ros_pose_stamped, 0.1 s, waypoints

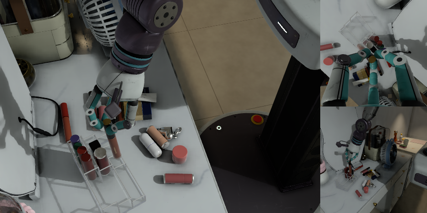R 493 173 189, 42 16 -89, 59 -80 13, 11, tips 0 -14 123, 7 4 121, -12 7 123. Camera 487 549 723, -14 -58 -80, -97 24 -1
pose: {position: {x: 0.4929, y: 0.1727, z: 0.1886}, orientation: {x: -0.919, y: -0.320, z: -0.230, w: 0.009}}
gripper: {position: 0.0107}
thumb: {thumb_x: 0.0000, thumb_y: -0.0136, thumb_z: 0.1227}
index: {index_x: 0.0074, index_y: 0.0043, index_z: 0.1206}
middle: {middle_x: -0.0122, middle_y: 0.0070, middle_z: 0.1226}

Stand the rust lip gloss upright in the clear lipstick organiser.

pose: {position: {x: 0.4946, y: 0.2172, z: 0.1866}, orientation: {x: -0.868, y: -0.420, z: -0.263, w: -0.001}}
gripper: {position: 0.0000}
thumb: {thumb_x: 0.0000, thumb_y: -0.0054, thumb_z: 0.1189}
index: {index_x: 0.0035, index_y: 0.0011, index_z: 0.1178}
middle: {middle_x: -0.0042, middle_y: -0.0015, middle_z: 0.1171}
